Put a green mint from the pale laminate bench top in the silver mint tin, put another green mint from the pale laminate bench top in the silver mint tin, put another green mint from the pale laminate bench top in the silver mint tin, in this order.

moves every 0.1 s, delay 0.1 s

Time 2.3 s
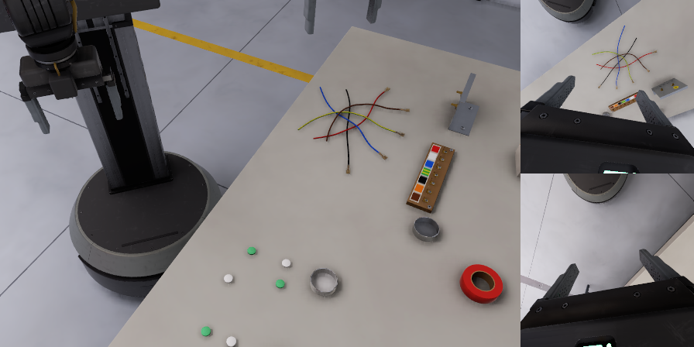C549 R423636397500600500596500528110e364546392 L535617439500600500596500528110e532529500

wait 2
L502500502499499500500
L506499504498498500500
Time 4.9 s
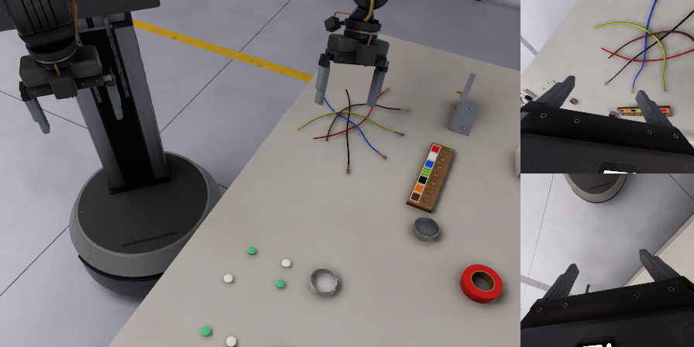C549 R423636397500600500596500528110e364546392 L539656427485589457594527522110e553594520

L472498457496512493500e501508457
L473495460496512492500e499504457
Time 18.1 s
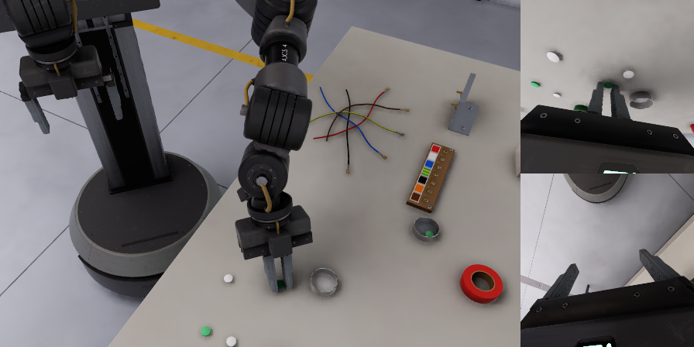C549 R423636396500600500596500528110e364546392 L506677341512591460596500528014e509605429

L521467509
L533471515500500500500
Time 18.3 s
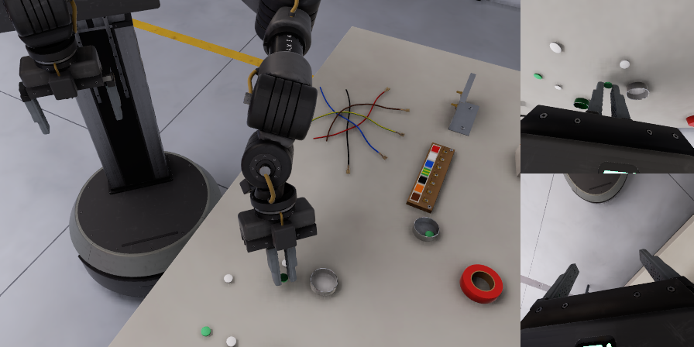C549 R423636396500600500596500528110e364546392 L508672342512591460596500528014e510603429

L544478518e528484520
L549488520
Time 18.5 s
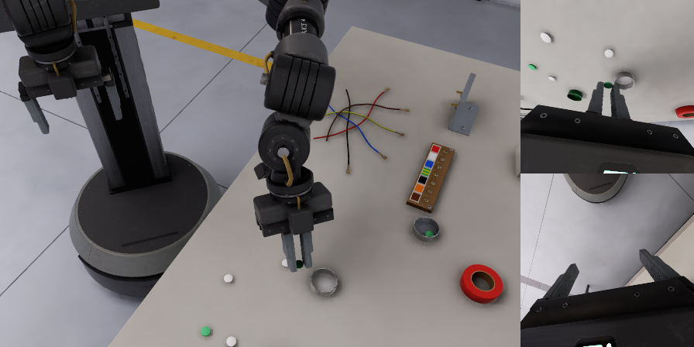C549 R422636397500600500596500528110e364546392 L516666345512591459596500528014e515600432

L551495521
L551498521
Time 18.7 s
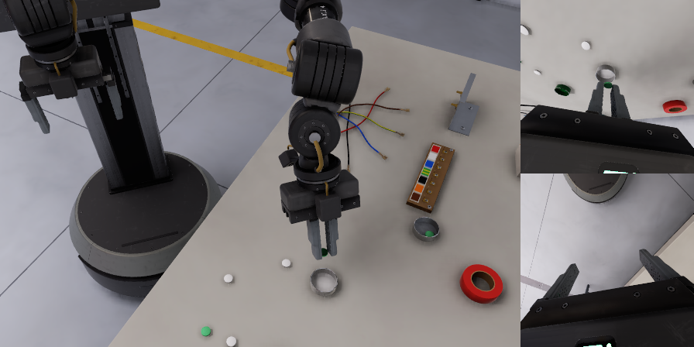C549 R423636397500600500596500528110e364546392 L526664349512591459596500528014e520597436

L550499521
L551499521
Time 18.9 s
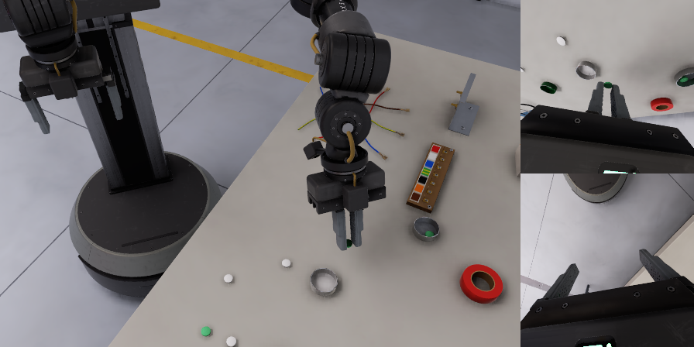C549 R423636397500600500596500528110e364546392 L537664353512591460596500528014e525596440

L551500521
L551501521
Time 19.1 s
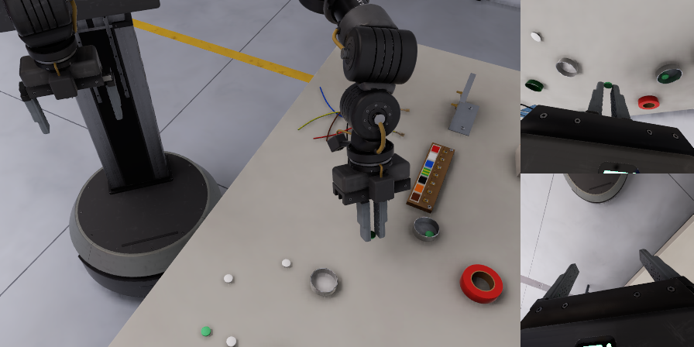C549 R423636397500600500596500528110e364546392 L547664357512591459596500528014e529596444

L548503520
L544504518
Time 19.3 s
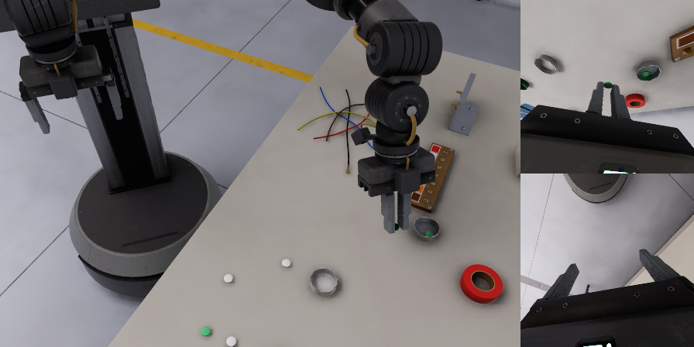C549 R423636397500600500596500528110e364546392 L557664361511591460596500528014e531596446

L533505513
L522505509
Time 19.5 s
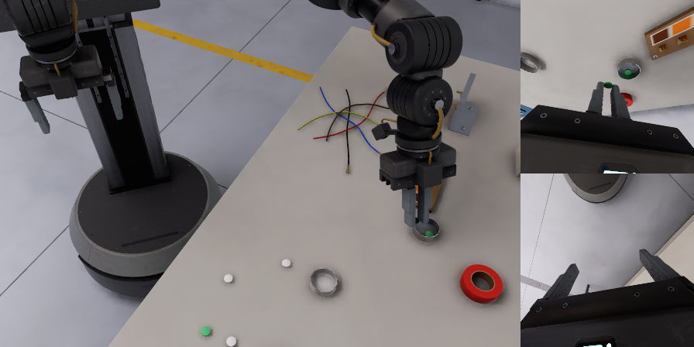C549 R423636397500600500596500528110e364546392 L568665365511591459596500528014e531595446

L512505505
L506505502
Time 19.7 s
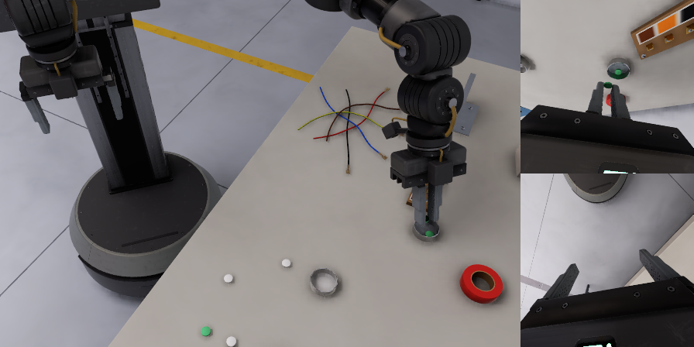C549 R423636397500600500596500528110e364546392 L570666366512591459596500528014e530595445

hold
hold
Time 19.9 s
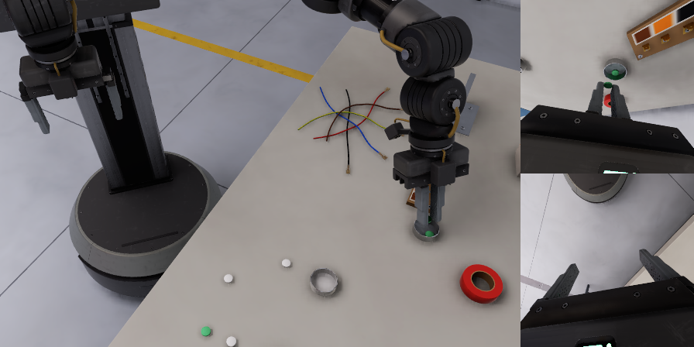C549 R423636397500600500596500528110e364546392 L571667366512591459596500528014e529596445

hold
hold
L499509502
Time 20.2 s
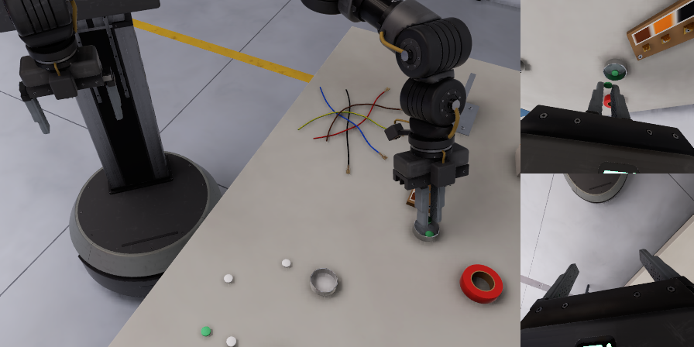C549 R423636397500600500596500528110e364546392 L571667366512591459596500528014e529596444

L499518504
L500519504
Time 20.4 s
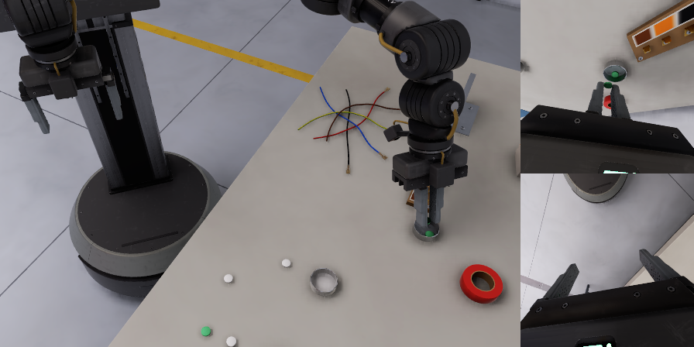C549 R422636397500600500596500528110e364546392 L571669367512591460596500528014e529596445

L500512502500500500514
hold
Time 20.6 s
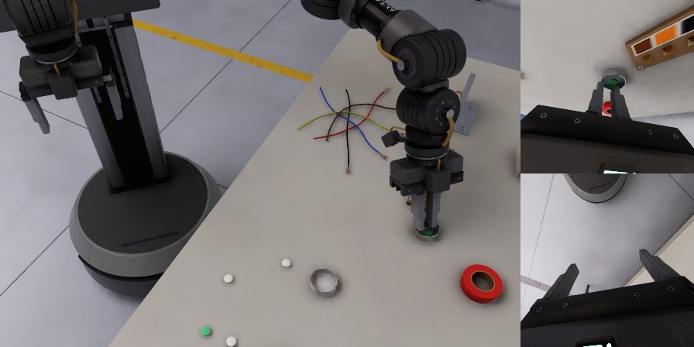C549 R423636397500600500596500528110e364546392 L571673367512591460596500528014e530599446

L499501500
hold
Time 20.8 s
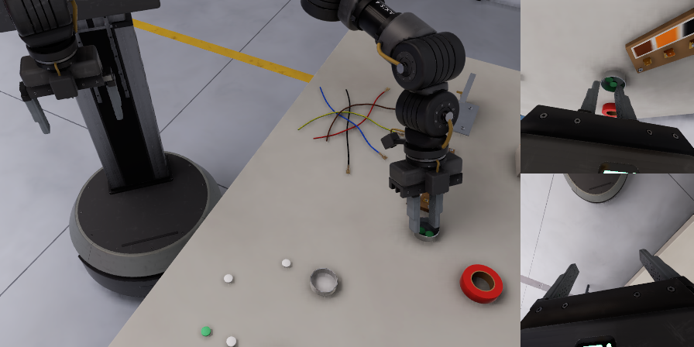C549 R423636397500600500596500528110e364546392 L571674367512591460596500528028e530600446

hold
hold
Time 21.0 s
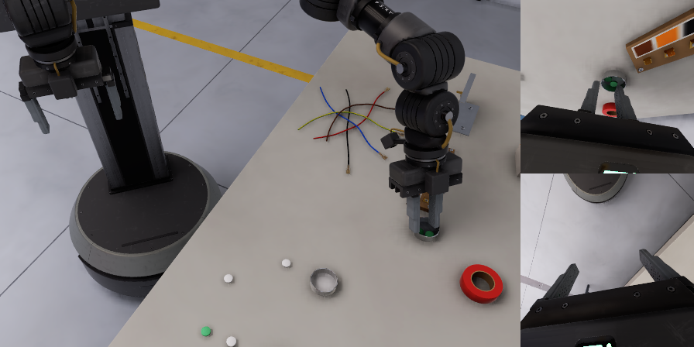C549 R422636397500600500596500528110e364546392 L571674367512591460596500528028e530600446

L495489498
L487478494499501500500
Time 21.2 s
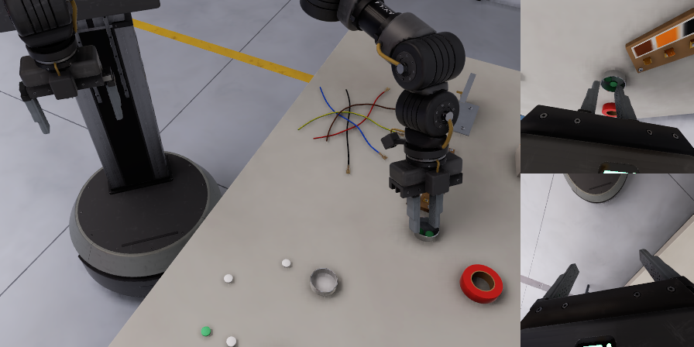C549 R423636397500600500596500528110e364546392 L571674367512591460596500528028e530600446

L474474486499502500500e507487507
L461479481499504500500e502491502
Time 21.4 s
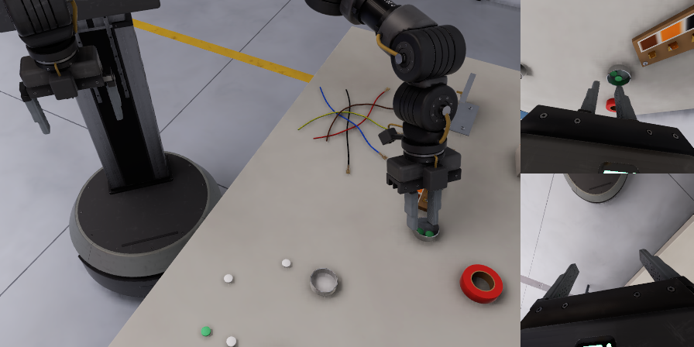C549 R423636396500600500596500528110e364546392 L568669366512590459596500527028e531598448

L453487476499504500500e496496495
L451492474499504500500e492498491
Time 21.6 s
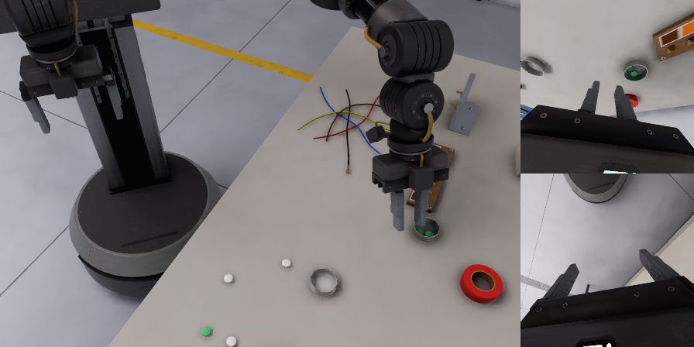C549 R423636397500600500596500528110e364547392 L559664361511590458597500525028e532596448

L451499475499504500500e489501488
L450499475499504500500
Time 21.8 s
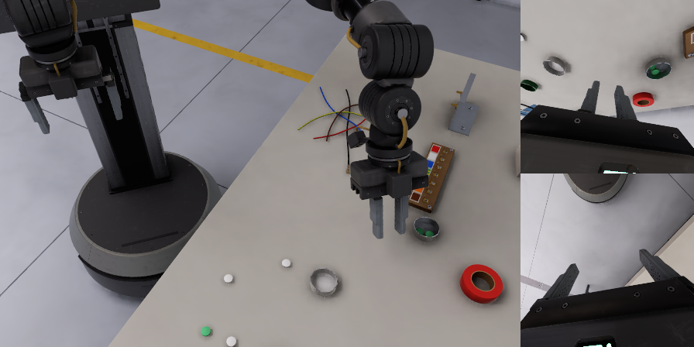C549 R423636397500600500596500528110e364546392 L549664356510590457598500522028e531596446

L450499475498504500500
L450501475499505499500
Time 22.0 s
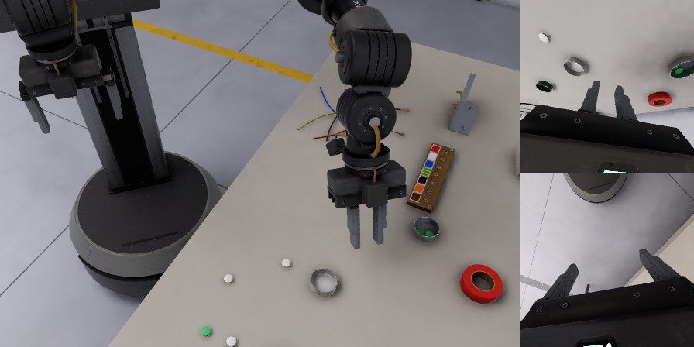C549 R423636397500600500596500528110e364546392 L536664350508589456598500519028e526597441

L451499474499504500500
L451499474499504500500
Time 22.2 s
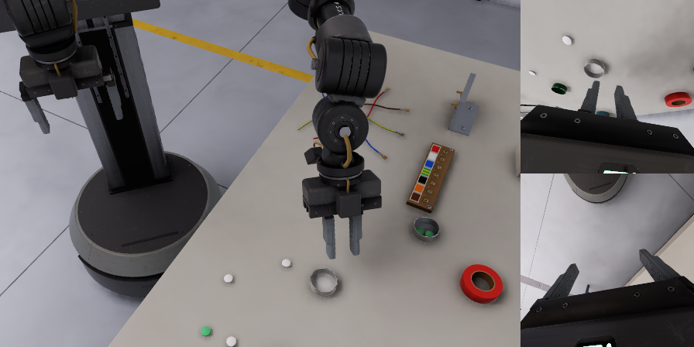C549 R423636397500600500596500528110e364546392 L529664346508589455599500516028e524597440

L450500475498504500500
L450500475498504500500
